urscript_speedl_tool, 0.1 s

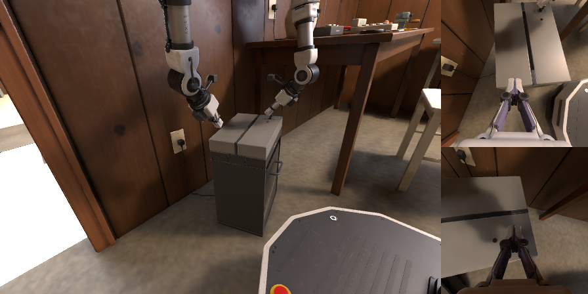R 196 286 856, -48 75 45, 53 -16 83, 0. L -25 248 655, 34 77 55, 85 0 -52, 0. Camera 770, -3 46 89, 100 7 0

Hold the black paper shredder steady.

speedl(in_tool([-0.008, -0.018, -0.105, 0.01, -0.08, 0.11]), a=5) # right
rq_move(255) # right
speedl(in_tool([-0.006, 0.000, 0.008, 0.00, 0.00, 0.00]), a=5) # left
rq_move(254) # left
